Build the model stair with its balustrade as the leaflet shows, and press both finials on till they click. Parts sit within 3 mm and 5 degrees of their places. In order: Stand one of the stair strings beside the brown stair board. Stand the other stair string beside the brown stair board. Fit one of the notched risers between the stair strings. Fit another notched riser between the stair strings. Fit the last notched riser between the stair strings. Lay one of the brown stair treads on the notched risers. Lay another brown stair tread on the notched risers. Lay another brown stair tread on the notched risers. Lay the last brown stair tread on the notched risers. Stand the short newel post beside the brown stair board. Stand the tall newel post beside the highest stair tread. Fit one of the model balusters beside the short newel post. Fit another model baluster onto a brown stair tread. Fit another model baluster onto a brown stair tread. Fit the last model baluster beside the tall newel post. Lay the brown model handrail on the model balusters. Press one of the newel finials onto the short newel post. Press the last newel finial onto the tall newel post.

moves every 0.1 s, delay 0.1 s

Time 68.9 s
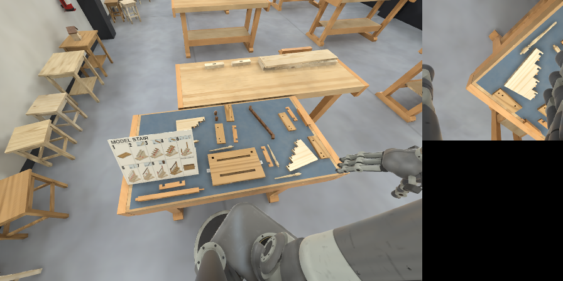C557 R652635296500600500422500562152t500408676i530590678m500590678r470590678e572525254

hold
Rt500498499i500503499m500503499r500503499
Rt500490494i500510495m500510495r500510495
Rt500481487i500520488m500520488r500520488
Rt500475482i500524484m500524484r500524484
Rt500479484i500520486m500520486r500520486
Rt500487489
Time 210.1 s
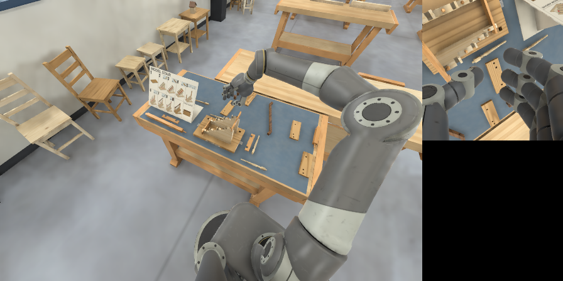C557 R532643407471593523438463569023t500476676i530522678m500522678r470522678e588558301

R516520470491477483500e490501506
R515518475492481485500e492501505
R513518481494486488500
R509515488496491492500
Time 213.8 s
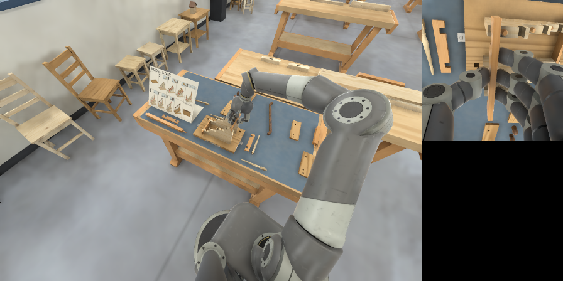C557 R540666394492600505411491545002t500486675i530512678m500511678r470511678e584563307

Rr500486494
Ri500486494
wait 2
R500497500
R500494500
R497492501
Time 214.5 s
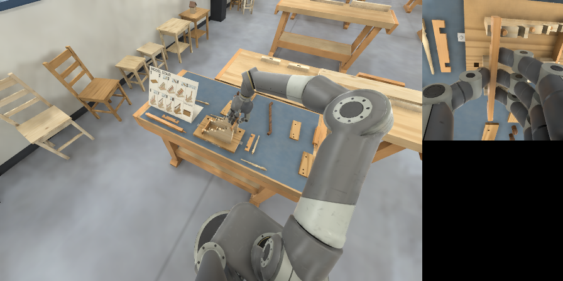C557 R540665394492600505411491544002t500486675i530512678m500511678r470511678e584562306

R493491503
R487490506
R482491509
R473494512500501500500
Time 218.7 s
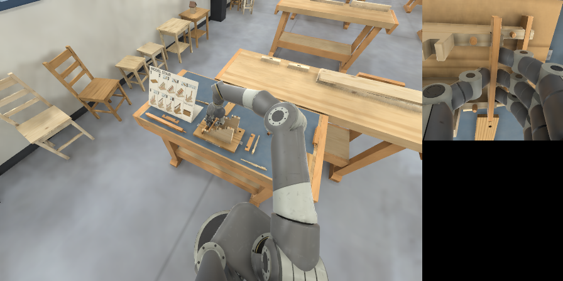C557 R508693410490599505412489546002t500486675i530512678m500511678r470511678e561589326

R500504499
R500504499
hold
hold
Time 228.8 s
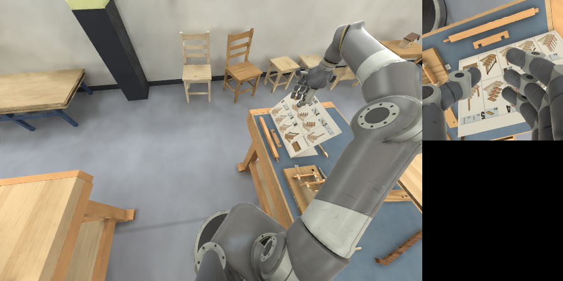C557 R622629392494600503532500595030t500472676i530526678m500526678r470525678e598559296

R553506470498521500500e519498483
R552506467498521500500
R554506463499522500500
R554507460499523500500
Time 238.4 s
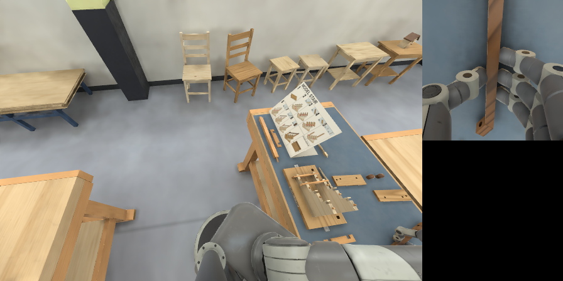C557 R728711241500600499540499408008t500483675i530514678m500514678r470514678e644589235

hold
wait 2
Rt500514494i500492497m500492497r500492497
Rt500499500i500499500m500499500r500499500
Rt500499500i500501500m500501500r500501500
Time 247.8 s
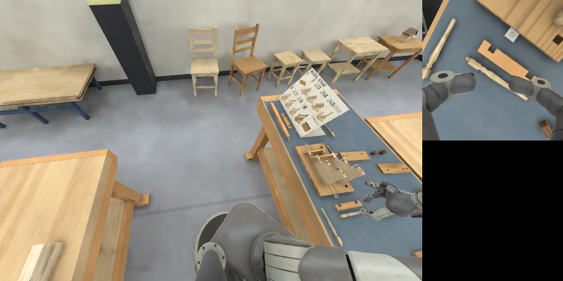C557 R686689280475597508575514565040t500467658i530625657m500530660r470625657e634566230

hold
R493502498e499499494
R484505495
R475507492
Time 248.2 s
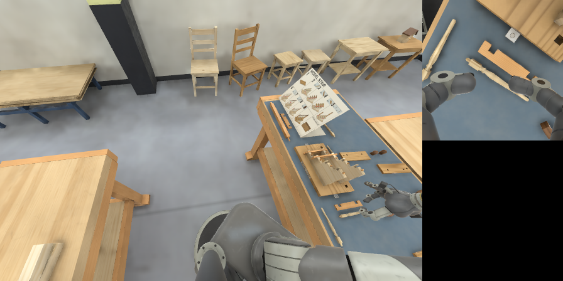C557 R683690280475597509575513565040t500467658i530625657m500530660r470625657e633565228

R468509490
R464510489
R463510488
R463510489
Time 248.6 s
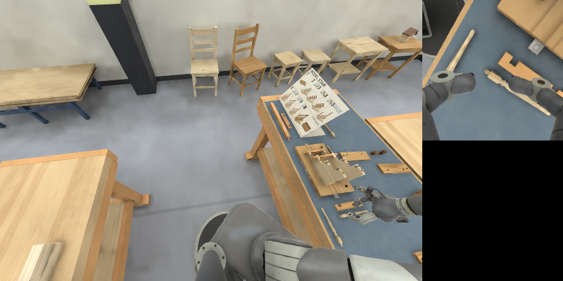C557 R669694275476597509575513565040t500467658i530625657m500530660r470625657e628559224

R464511489
R464511489
R464510489
R467511489
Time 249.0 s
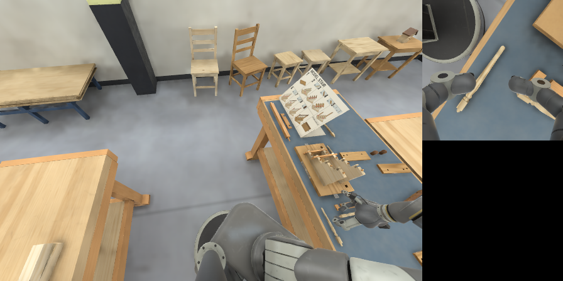C557 R653699270476597509575513565040t500467658i530625657m500530660r470625657e624554222

R471512491e498498494
R481514494
R491516497
R497516499
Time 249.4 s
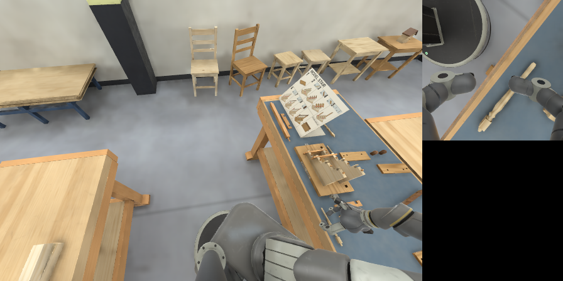C557 R643705267476597509575513565040t500467658i530625657m500530660r470625657e625555221

R501515500
R507511501
R514506502
R520503502
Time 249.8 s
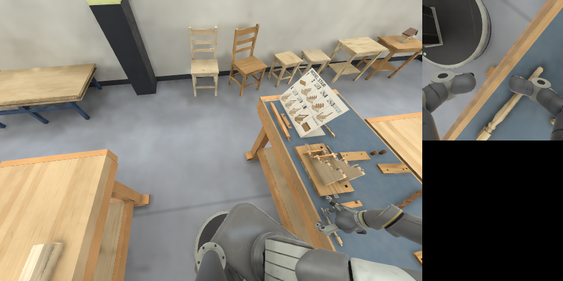C557 R644710267476597509575513565040t500467658i530625657m500530660r470626656e629559222

R524502503
R526501503r500498502
R525501503
R525501503r500497503
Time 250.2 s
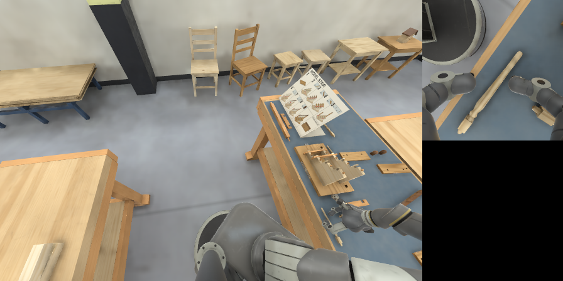C557 R654711268476597509575512565040t500467658i530625657m500530660r470626655e631563222

R525501503
R525501503r500497503
R523501503
R517501502r500499501
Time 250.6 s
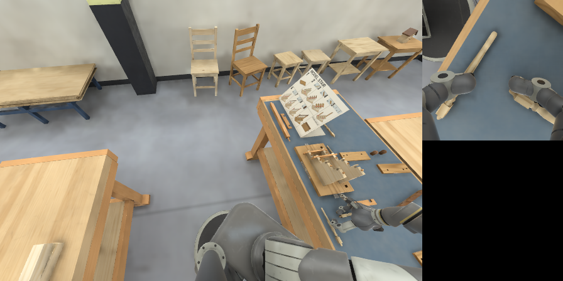C557 R665711270476597509575512565040t500467658i530625657m500530660r470626656e634568223

R511499501
R505494501
R499488500
R497485500r500499501
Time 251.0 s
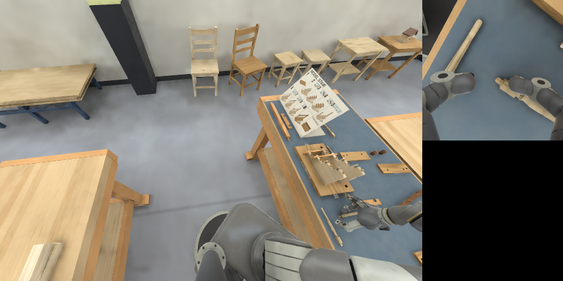C557 R669709270476597509575513565040t500467658i530625657m500530660r470625657e634567224

R498487499
R499494500
R500498500r500500499
hold
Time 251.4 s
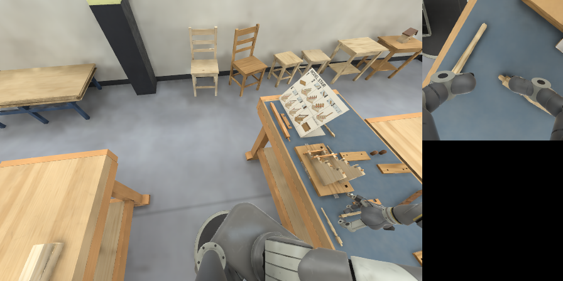C557 R668705270475597509575513565040t500467658i530625657m500530660r470624657e632565223

Rr500501499
Rr500505496
R502500501500503500500r500505496
R505500502500507499500r500503497
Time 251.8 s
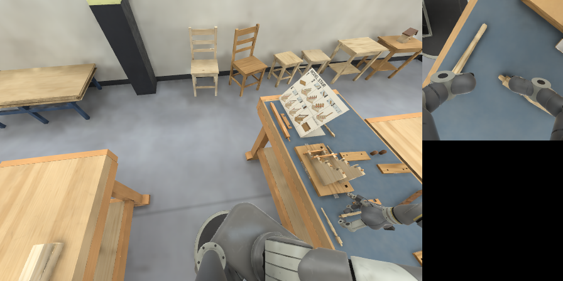C557 R668704270475597509575513564040t500467658i530625657m500530660r470624658e632565223

R510499503499512499500e500501499
R515498504498518498500
R519498506498524498500
R523498508498528497500r500503497
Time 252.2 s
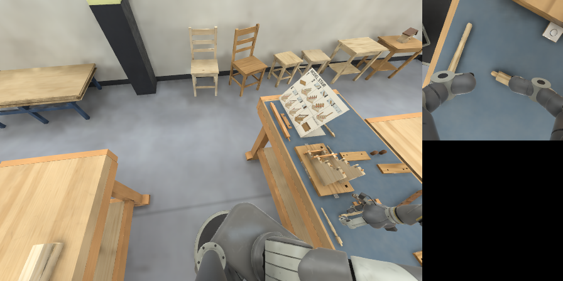C557 R674704272480597512588513545040t500467658i530625657m500530660r470622659e632565225

R524498509498530497500
R525497509497531497500
R525497508497530497500r500504496
R525497509497530497500
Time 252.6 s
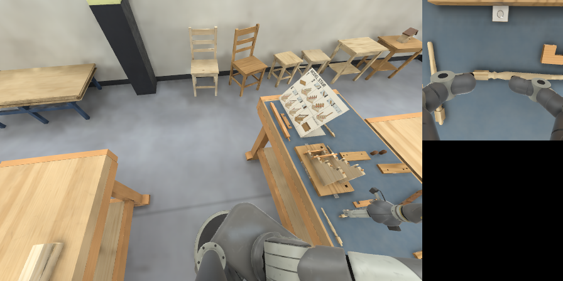C557 R685703276490598515599510500040t500467658i530625657m500530660r470622659e632564232

R525498509496531498500
R526498509496531499500e501503524
R526498510496532499500e502506525
R528497510495534499500e501508529
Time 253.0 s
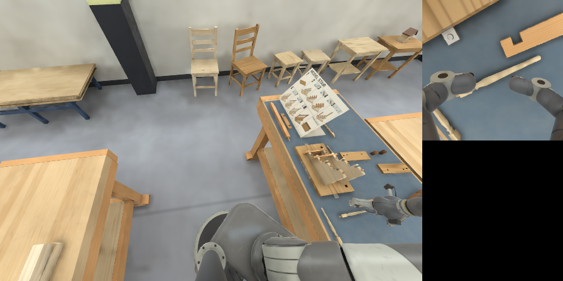C557 R697702279498599512588507453040t500467658i530625657m500530660r470622659e633566243

R527497510495533500500
R526498510496531500500
R526498509496530501500
R525498508496529501500
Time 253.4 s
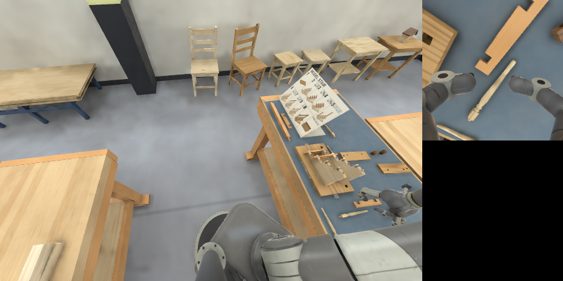C557 R709701284501600505554504416040t500467658i530625657m500530660r470622659e635572255

R521502508497525501500
R517506507498519501500
R512507504498513500500
R507508502499508500500
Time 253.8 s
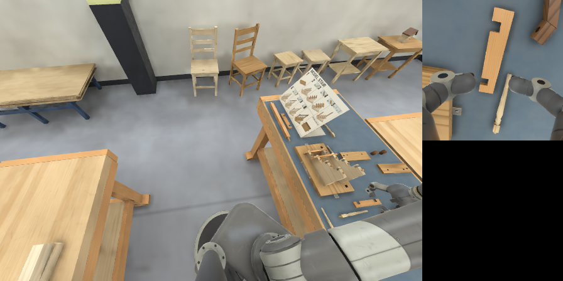C557 R717702287500600501521501402040t500467658i530625657m500530660r470622659e637582262

R503507501500504500500
R501505500
hold
hold
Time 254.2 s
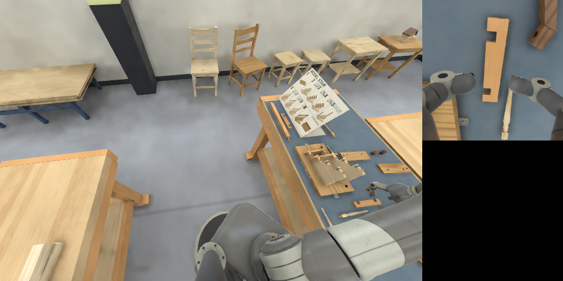C557 R719705287499600500515500401040t500467658i530625657m500530660r470622659e638584263

R500500500
hold
hold
hold
R501502499500501500500
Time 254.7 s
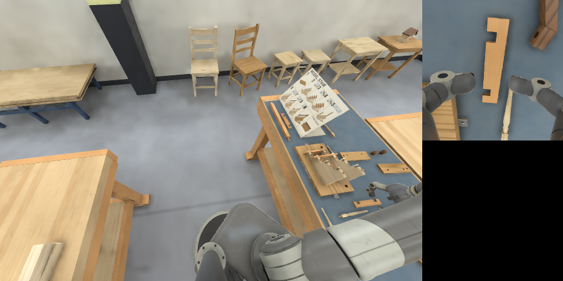C557 R719705287500600500516500401040t500467658i530625657m500530660r470622659e638584263

R502506499500502500500
R503511498500503500500
R503513498499503499500
R502515499
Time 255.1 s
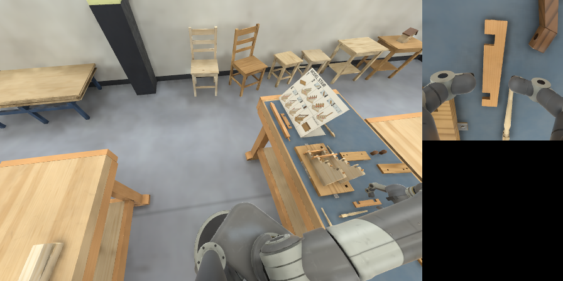C557 R720708286500600500512500401040t500467658i530625657m500530660r470622659e639588263

R501515500
R500514500
R500511499
R500507500
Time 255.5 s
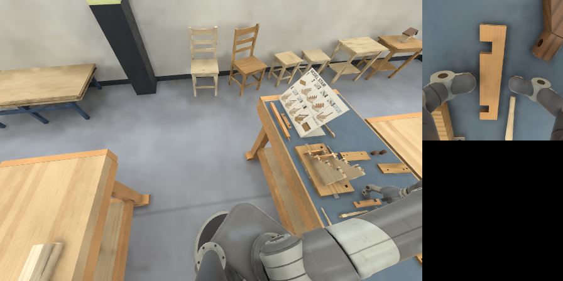C557 R720715286500600499512499401040t500467658i530625657m500530660r470622659e640592264

R500504500
hold
hold
hold
hold
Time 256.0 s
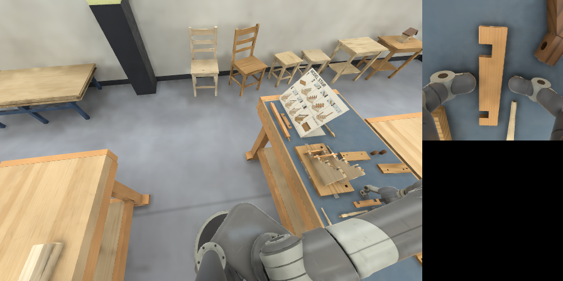C557 R720716286500600499512499401039t500467658i530625657m500530660r470622659e640593264

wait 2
Rt500505500m500495500r500503498
hold
Rt500505500
Rt500504500m500495500
Rm500495500
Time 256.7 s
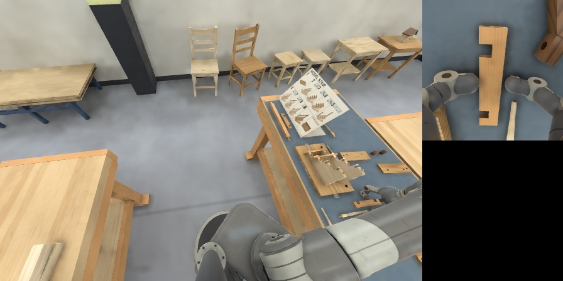C557 R720716286500600499512499401030t500472658i530625657m500525660r470624657e640593264

Rt500503500
R500500500t500503500m500495500
Rt500499500m500500501
Rt500500499i500498502m500497499r500498502
Rt500501498i500494505m500496497r500493506
Ri500493506
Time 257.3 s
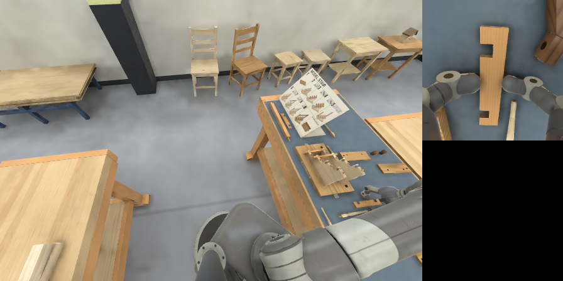C557 R720716286500600499512499401025t500473658i530624657m500521660r470624658e640593264

Rt500504499i500492506m500495498r500492506
Ri500492506m500496499r500492506
Ri500492506r500492506
Ri500492506r500492505
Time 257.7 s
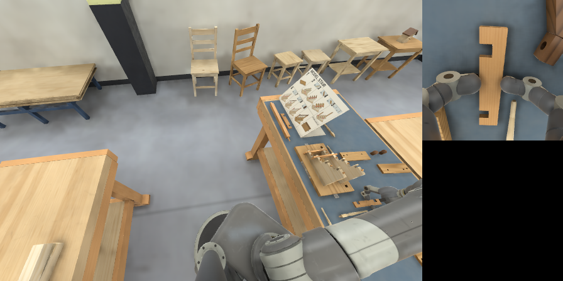C557 R720716286500600499512499401022t500474657i530616664m500519659r470616664e640593264

R500499500i500492505m500496499r500492505
R499497500i500494504r500492505
R499495500t500504499i500494504m500495499r500493505
R500493500i500492505m500494498r500492505
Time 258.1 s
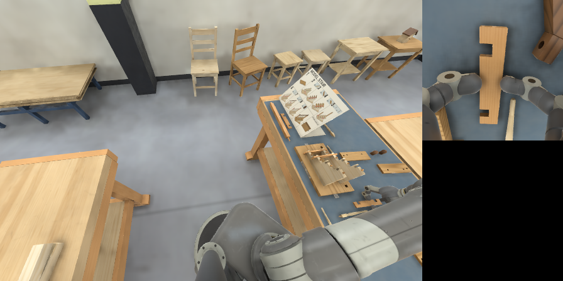C557 R720714286500600498512498401021t500475658i530610668m500519659r470609669e640591264

R500492500r500492505
R500492500t500504498i500494503r500493504
R502491499500499499500i500495502r500494503
R506489496500498498500i500495502
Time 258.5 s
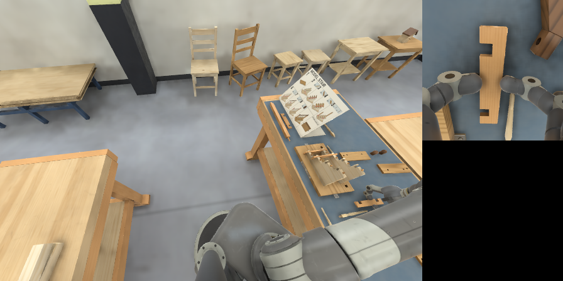C557 R720711286501600499512499401021t500475658i530602673m500519660r470600674e639589264

R512485491499495495500i500495502r500497501
R520483486497491491500i500496502r500497501
R526482483496488488500
R532482480495485485500
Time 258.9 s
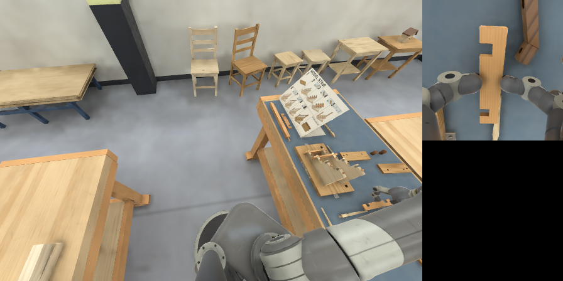C557 R727705281511599497522495403021t500475658i530596676m500519660r470596676e638583262

R535481480494483482500
R535479483494482482500
R533478487494481482500
R532478490495480482500
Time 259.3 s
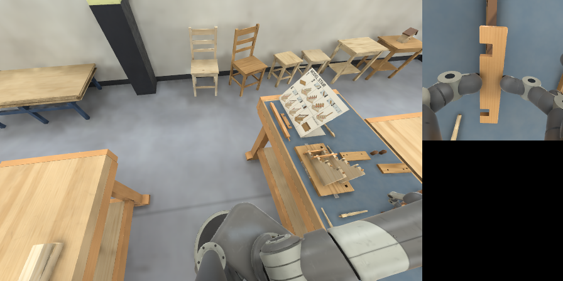C557 R743696273537593495543478413021t500475658i530595676m500519660r470595676e636577259

R528479494495480483500
R524480498496480483500
R520482503496479483500
R517483506496479483500
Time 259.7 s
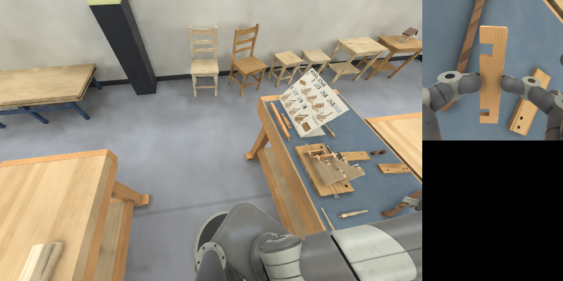C557 R755687271559580504560459431021t500475658i530595676m500519660r470595676e636573253

R513484510497479484500
R508485513498478485500
R503484515498478485500
R499483518499477485500e502499469
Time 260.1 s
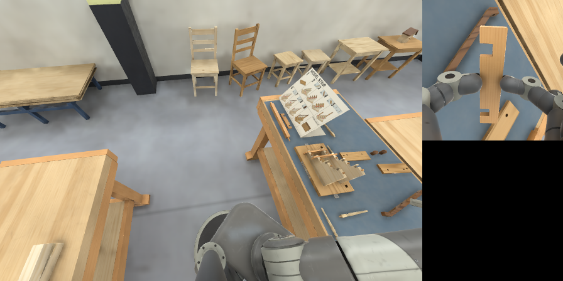C557 R761679276572565522567441455021t500475658i530595676m500519660r470595676e636571242

R494484521499477485500e502501468
R489486521500479486500
R484485520501479487500
R479484522501477487500
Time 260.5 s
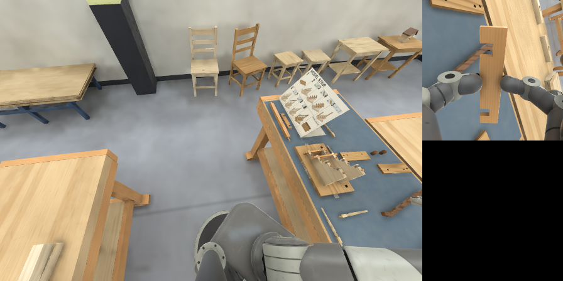C557 R758672286574550544563425479021t500475658i530595676m500519660r470595676e637571230

R473484522501476487500
R468485522502476487500
R463486521503476487500
R458488519504476487500
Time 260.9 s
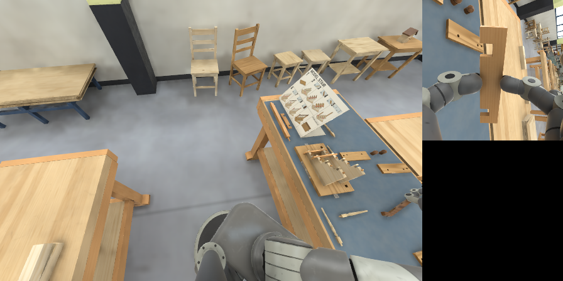C557 R745664296563535569550414498021t500475658i530595676m500519660r470595676e636571220

R454491517504476488500
R450494515505475488500
R446497512506475488500
R443499508506475489500
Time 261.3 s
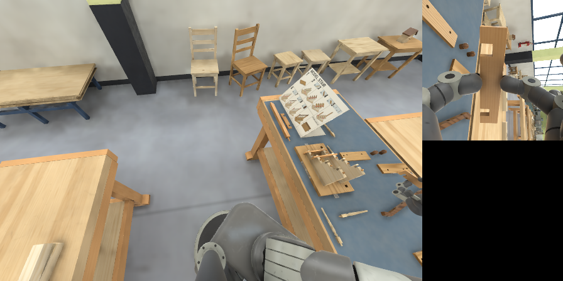C557 R724660303540521589531405508021t500475658i530595676m500519660r470595676e635573212

R441500504507476489500
R439501500508476489500
R442502498508477490500
R447503498507480492500
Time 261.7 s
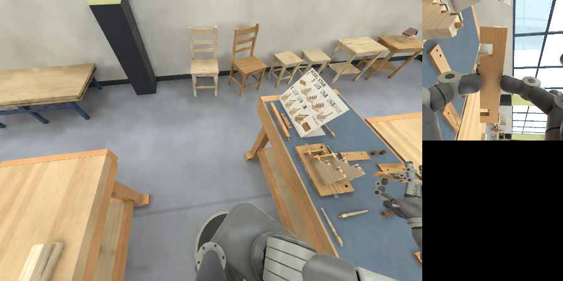C557 R697660304510507599511401506021t500475658i530595676m500519660r470595676e636578206

R455505502506483494500
R466507508505487495500
R478509513504492497500
R488509515502495499500
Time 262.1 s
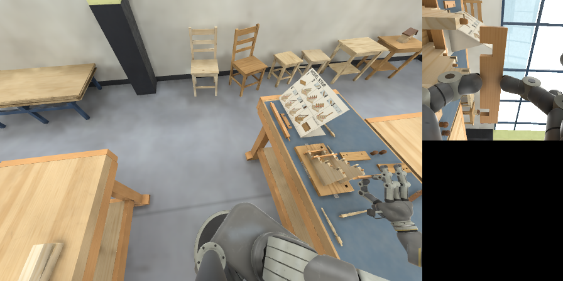C557 R679662306489499599501400499021t500475658i530595676m500519660r470595676e638583206

R494508514
R497505510
R498503506
hold
